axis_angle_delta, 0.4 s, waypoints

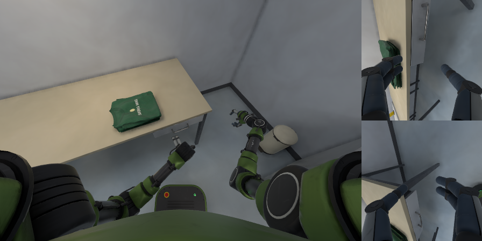R 628 -395 847, 46 18 -87, -81 -32 -50, 58, tips 0 -38 145, 12 37 147, -12 37 146. L 417 27 862, 71 30 -64, -59 -25 -77, 78, tips 0 48 146, 12 -47 147, -12 -47 147. Base. Head 0 57. Camera 102 -1 1647, 54 0 -84, 0 -100 0

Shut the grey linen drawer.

done
